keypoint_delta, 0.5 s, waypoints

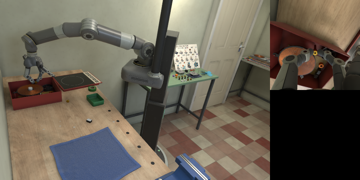R -615 650 1254, -1 100 0, 58 1 81, 11, tips 0 -17 175, 30 126 155, 0 18 177, -30 123 158. Base. Camera 1615, 5 46 89, 99 -12 0

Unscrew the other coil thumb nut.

R503503498531499507476499492t500504499i500500500m500494498r500503497 B500500500
